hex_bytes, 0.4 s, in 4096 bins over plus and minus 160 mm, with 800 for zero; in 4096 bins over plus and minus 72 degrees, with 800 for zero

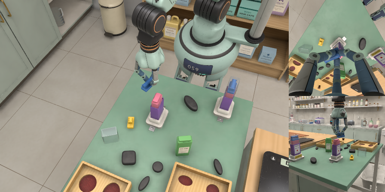R -5 662 570, -1 100 -1, 99 1 -15, 12, tips 0 -13 146, 11 6 146, -14 8 146. Camera 1678, -3 80 60, 100 4 0

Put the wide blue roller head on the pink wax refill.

6CC93B86B7FD7F3669FFF8007E180683681D81E7C881581C
